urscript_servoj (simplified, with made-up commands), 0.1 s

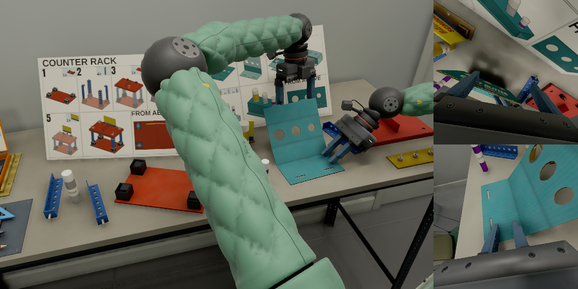R joints 111 73 -115 132 -66 42 -34, 587 -213 18, 13 70 -70, 98 -18 0, 27. L joints 115 3 -109 78 128 -85 71, 751 -206 121, -20 3 -98, 8 -100 -5, 108. Torso joints 473. Camera 11 438 679, 72 -36 -60, -47 -88 -3
right: servoj([1.9339, 1.2763, -2.0048, 2.2999, -1.1458, 0.7258, -0.5948])
right: rq_move(193)
left: servoj([2.0135, 0.0560, -1.9047, 1.3607, 2.2402, -1.4896, 1.2445])
left: rq_move(4)
set_torso([0.473])

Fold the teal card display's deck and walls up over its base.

right: servoj([1.9319, 1.2724, -2.0097, 2.2996, -1.1546, 0.7255, -0.5877])
left: servoj([2.0719, 0.0856, -1.9153, 1.4455, 2.2535, -1.4490, 1.4452])
